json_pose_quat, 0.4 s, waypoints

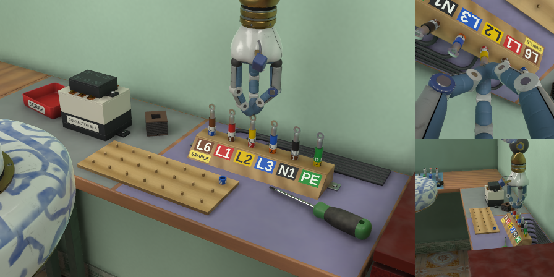R 582 -68 830, 0 0 -100, -12 99 0, 0, tips 0 -4 146, 8 3 148, -8 3 149. Base. Camera -151 -544 1243, 69 54 -48, 62 -78 1
{"arm": {"position": [0.582, -0.068, 0.830], "rotation": [0.001, 0.059, -0.998, 0.000], "gripper": 0.000, "thumb": [0.000, -0.004, 0.146], "index": [0.008, 0.003, 0.148], "middle": [-0.008, 0.003, 0.149]}, "base": [0.000, 0.000, 0.000]}

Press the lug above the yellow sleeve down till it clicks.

{"arm": {"position": [0.582, -0.068, 0.816], "rotation": [0.000, 0.061, -0.998, -0.001], "gripper": 0.021, "thumb": [0.000, -0.019, 0.146], "index": [0.016, 0.010, 0.147], "middle": [-0.016, 0.010, 0.147]}}
